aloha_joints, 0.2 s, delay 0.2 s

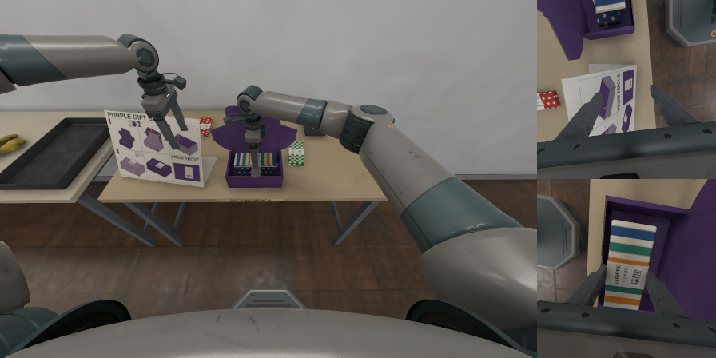R joints 80 4 -88 70 80 -88 -25, 668 57 134, 0 0 -100, 100 1 0, 74. L joints 109 45 -114 91 103 -80 -48, 654 326 263, 0 -1 -100, -100 -1 0, 93. Torso joints 767. Base. Head 0 52. Camera 132 3 685, 61 0 -79, 0 -100 0
[1.908, 0.792, -1.987, 1.593, 1.805, -1.392, -0.831, 0.73, 1.403, 0.073, -1.528, 1.214, 1.403, -1.538, -0.440, 0.58, 0.767, 0.000, 0.000, 0.000, -0.001, 0.907]

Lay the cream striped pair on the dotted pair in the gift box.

[1.910, 0.796, -1.986, 1.576, 1.804, -1.402, -0.851, 0.73, 1.403, 0.056, -1.529, 1.203, 1.395, -1.536, -0.437, 0.57, 0.767, 0.000, 0.000, 0.000, 0.000, 0.907]
